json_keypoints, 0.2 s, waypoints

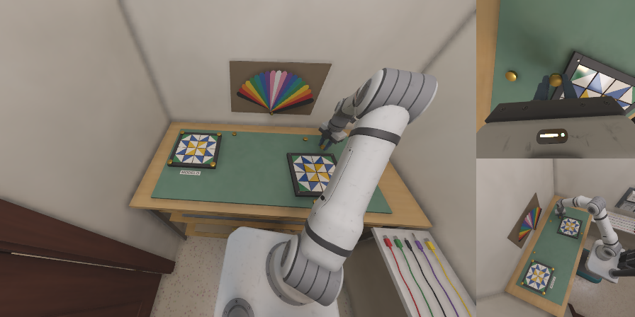R 627 -184 67, 0 0 -100, -82 -57 0, 26. Base. Camera -1 162 672, 61 10 -78, 16 -99 0
{"arm": {"points": [626.5, -184.2, 186.9, 645.3, -170.8, 66.9, 607.9, -196.9, 66.8]}, "base": [0.0, 0.0, 0.000]}

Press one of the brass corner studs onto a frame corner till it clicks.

{"arm": {"points": [609.5, -220.3, 191.6, 617.7, -214.4, 71.6, 601.2, -225.9, 71.6]}}
